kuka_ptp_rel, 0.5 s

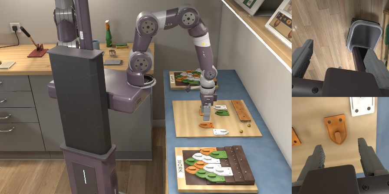R joints 65 12 56 96 -2 16 5, 184 -462 77, -1 0 -100, -93 -37 1, 62. L joints 32 24 -6 118 0 44 -32, 366 378 262, 0 0 -100, 0 -100 0, 94. Torso joints 852. Base. Camera -1065 -698 849, 81 35 -47, 39 -92 -3

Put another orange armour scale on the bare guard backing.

R: PTP_REL {A1 -0.47, A2 2.24, A3 0.72, A4 -1.58, A5 -0.12, A6 -1.15, A7 0.55}
L: PTP_REL {A1 -0.04, A2 0.07, A3 0.00, A4 -0.10, A5 -0.01, A6 0.05, A7 0.05}
